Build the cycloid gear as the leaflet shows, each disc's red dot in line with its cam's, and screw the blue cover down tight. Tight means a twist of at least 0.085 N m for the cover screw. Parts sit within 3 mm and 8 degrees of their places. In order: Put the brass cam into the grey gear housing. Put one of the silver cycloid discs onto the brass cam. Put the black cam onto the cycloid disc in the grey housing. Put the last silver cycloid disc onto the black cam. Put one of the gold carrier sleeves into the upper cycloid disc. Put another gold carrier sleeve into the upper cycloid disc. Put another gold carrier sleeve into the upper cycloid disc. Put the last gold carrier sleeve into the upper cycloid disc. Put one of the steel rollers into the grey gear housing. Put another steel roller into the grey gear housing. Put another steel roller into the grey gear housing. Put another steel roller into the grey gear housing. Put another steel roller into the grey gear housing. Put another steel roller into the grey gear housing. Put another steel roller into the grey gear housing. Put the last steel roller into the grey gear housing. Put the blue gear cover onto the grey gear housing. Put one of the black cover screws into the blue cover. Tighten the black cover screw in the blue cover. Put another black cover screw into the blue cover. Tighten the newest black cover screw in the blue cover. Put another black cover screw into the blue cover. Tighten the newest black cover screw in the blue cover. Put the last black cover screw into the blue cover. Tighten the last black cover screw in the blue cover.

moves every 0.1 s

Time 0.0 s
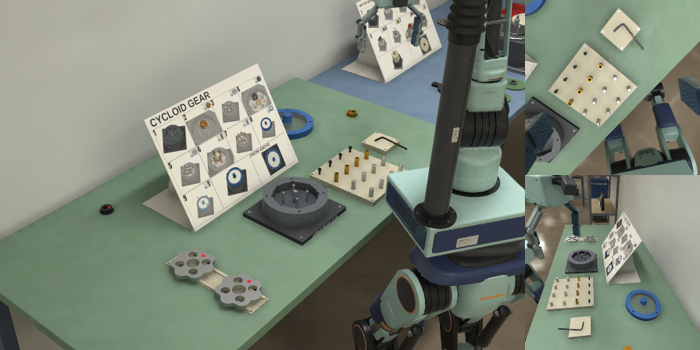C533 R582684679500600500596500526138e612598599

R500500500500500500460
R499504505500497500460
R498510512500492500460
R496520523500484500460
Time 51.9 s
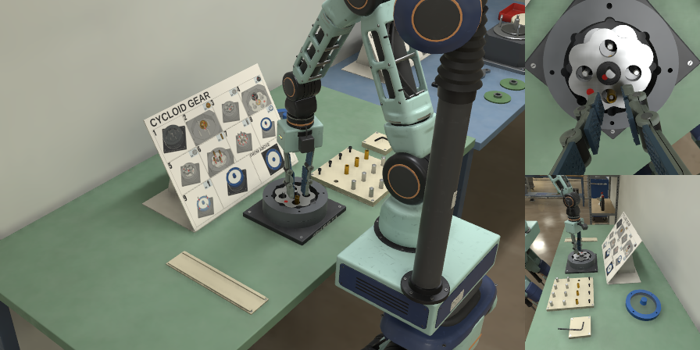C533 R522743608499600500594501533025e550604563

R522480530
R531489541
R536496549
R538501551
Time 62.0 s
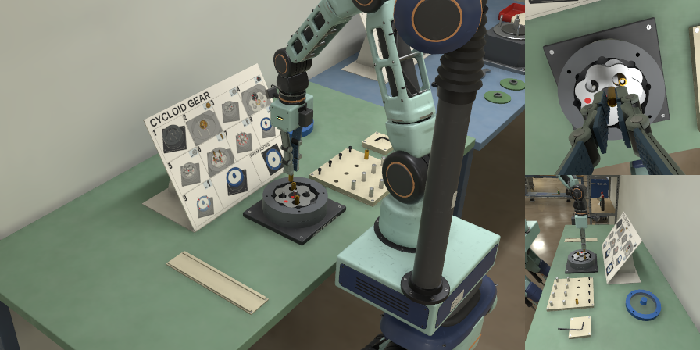C533 R516735617501600501562499578011e553604565

R489514489
R497510497
R499503500
hold
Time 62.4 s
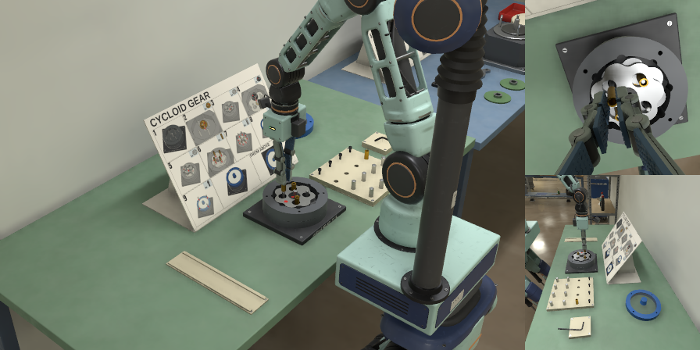C533 R513739614500600500562500578011e550605566

hold
R500505500
R500511500
R500516500
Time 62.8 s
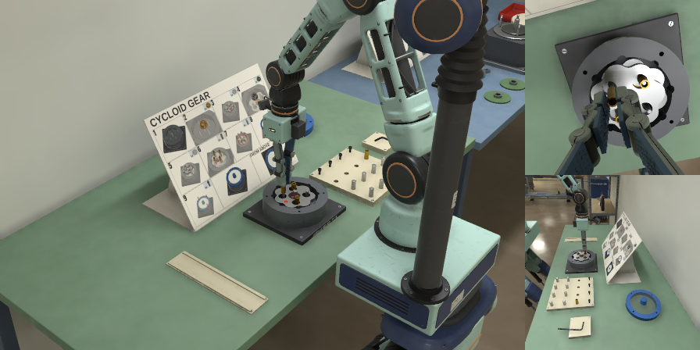C533 R513741614500600500562500578011e549606568

R500517500
R501516500
R501514500
R500508500
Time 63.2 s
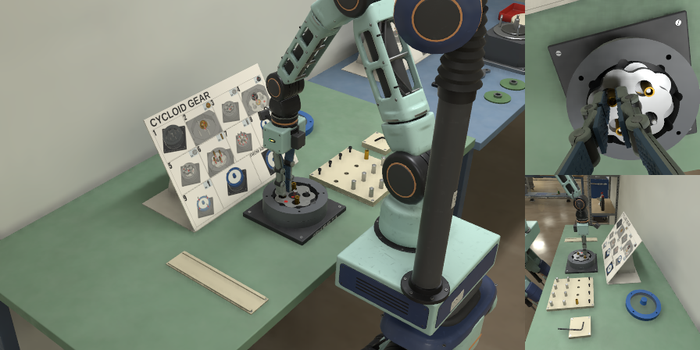C533 R513748614500600500562500578011e546609571

hold
hold
R501500500500500500514
hold
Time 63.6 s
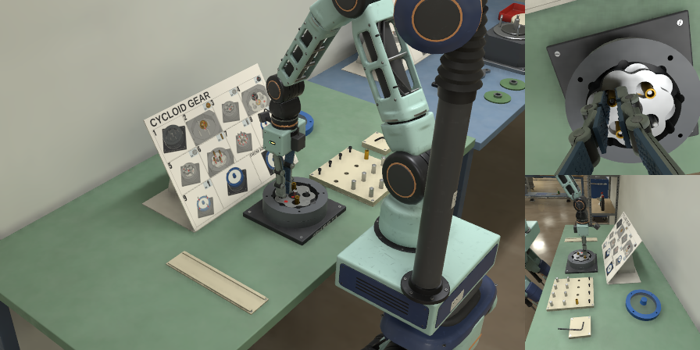C533 R513748614500600500562500578014e546609572

hold
hold
hold
hold
R500494500
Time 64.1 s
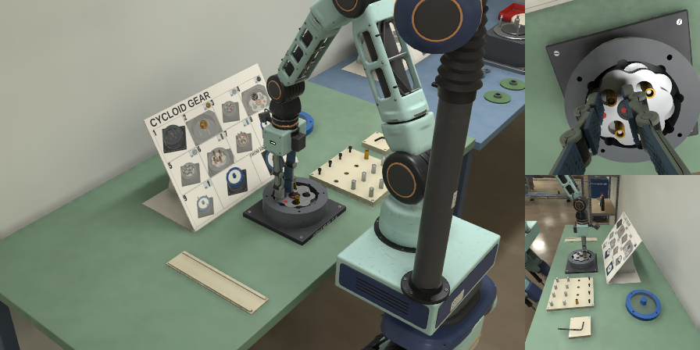C533 R513748614500600500562500578025e546609572

R500484500
R507478508
R519478520
R531485532
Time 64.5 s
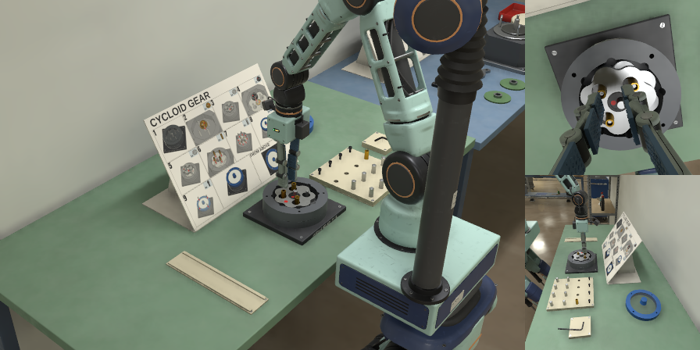C533 R517740617500600500562500578025e551606569

R538493539
R543499543
R544501545
R544501544
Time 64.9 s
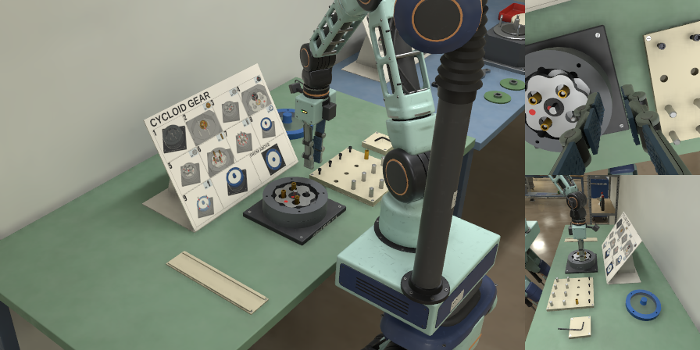C533 R534738635500600499562500578025e557608577

R544500545
R543500544
R544501545
R544501544
